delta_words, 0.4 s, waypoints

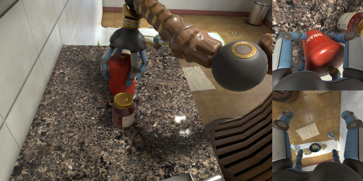R 325 289 1263, -10 100 2, -57 -7 82, 195, tips 0 -110 179, 109 0 179, 0 109 179, -109 0 179. L -23 490 627, -13 94 -32, 40 -24 -88, 102, tips 0 62 178, 60 0 178, -1 -60 178, -59 0 179. Camera 554, 4 67 74, 100 -6 0

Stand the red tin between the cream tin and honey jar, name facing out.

R right 0 L right 0 tipaway 0 open 27t500514500i515500500m501485500r484500500
